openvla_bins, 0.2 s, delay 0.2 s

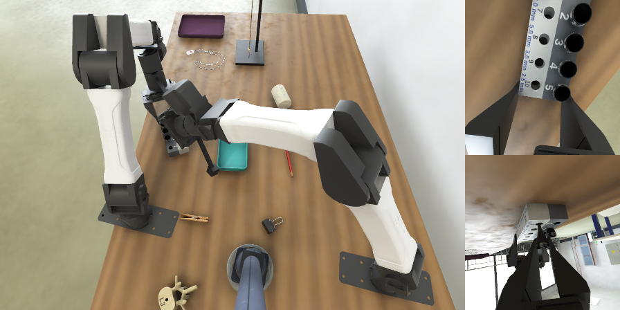R -145 -45 707, -58 -6 82, -65 63 -42, 18. L -203 -116 801, 10 74 66, -94 30 -19, 60. Camera 1431, 0 -54 -84

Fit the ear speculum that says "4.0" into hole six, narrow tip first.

127 129 130 129 127 128 50 128 128 128 128 128 128 190
